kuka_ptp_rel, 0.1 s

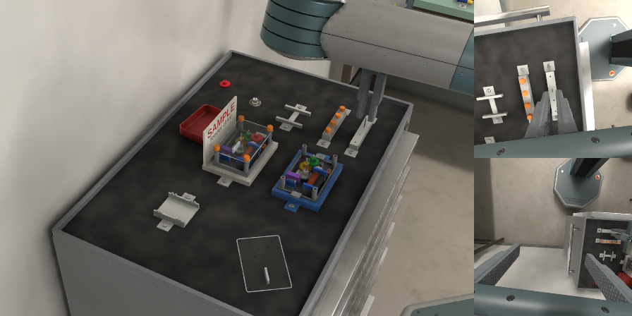R joints -42 137 78 106 -50 101 -116, 471 -225 416, 0 0 -100, 0 100 0, 128. L joints 102 29 -109 130 -91 73 14, 440 94 57, 0 0 -100, -100 -8 0, 13. Torso joints 790. Base. Camera 121 1153 858, 38 -65 -66, -85 -53 3

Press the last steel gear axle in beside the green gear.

L: PTP_REL {A1 -0.33, A2 -0.04, A3 -0.16, A4 -0.03, A5 -0.44, A6 -0.08, A7 0.12}
